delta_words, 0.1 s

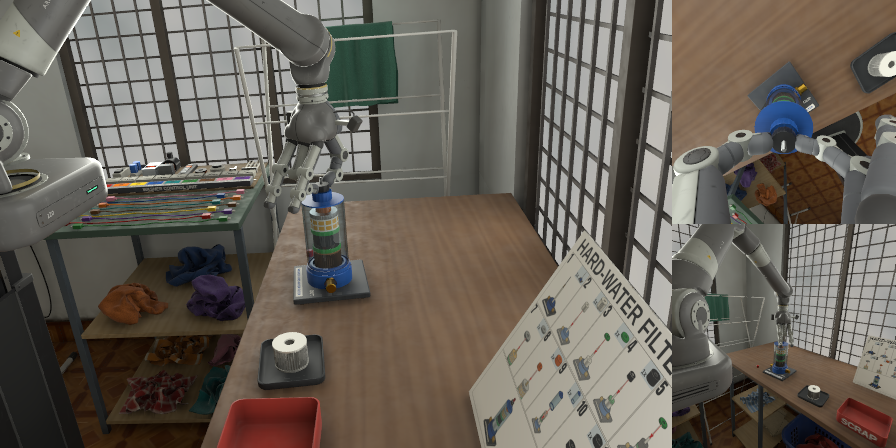R -60 378 1108, 0 100 0, -59 0 -81, 24, tips 0 -25 157, 30 119 162, 0 22 160, -30 117 163. Base. Camera 1437, -3 38 92, 100 8 0

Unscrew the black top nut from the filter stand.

R right 1 up 1 ccw 28 close 15t500508497i500492506m500486494r500492506 B500500500
